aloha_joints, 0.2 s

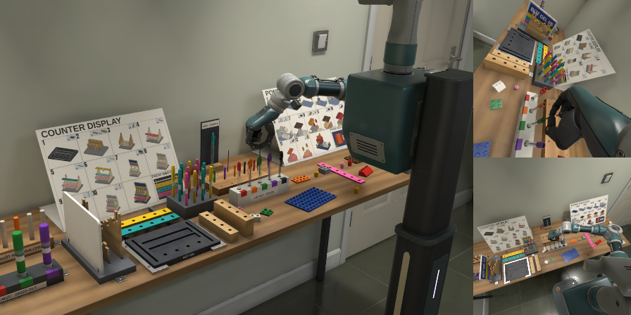R joints 71 35 -77 109 71 -63 6, 491 40 170, 1 -5 -100, 41 91 -5, 0, tips 18 38 107, 19 52 108, 7 43 71, -10 40 63, -22 39 57. Torso joints 709. Base. Camera -709 1152 785, 71 -60 -37, -64 -77 4
[1.237, 0.608, -1.342, 1.895, 1.234, -1.093, 0.097, 0.00, 0.018, 0.038, 0.107, 0.019, 0.052, 0.108, 0.007, 0.043, 0.071, -0.010, 0.040, 0.063, -0.022, 0.039, 0.057, 0.709, 0.000, 0.000, 0.000]

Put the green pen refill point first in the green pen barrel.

[1.210, 0.611, -1.352, 1.888, 1.208, -1.070, 0.088, 0.00, 0.017, 0.039, 0.106, 0.019, 0.049, 0.106, 0.007, 0.043, 0.071, -0.010, 0.040, 0.063, -0.021, 0.039, 0.057, 0.709, 0.000, 0.000, 0.000]
